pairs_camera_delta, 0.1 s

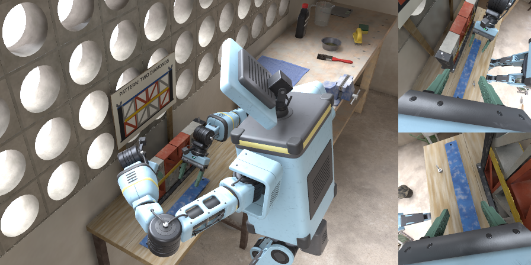R -44 206 1907, -31 94 16, -83 -35 44, 74. L -180 151 1642, 21 31 93, 92 25 -29, 68. Base. Camera 1453, 1 -78 -62

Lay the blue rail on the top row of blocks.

R: position x=-21 y=+48 z=-9 rotation rx=+0.5 ry=-1.2 rz=-1.0 | L: position x=-1 y=+0 z=+0 rotation rx=-0.1 ry=+0.1 rz=-0.1 | base forward=+0 left=+0 turn_left=+0.0
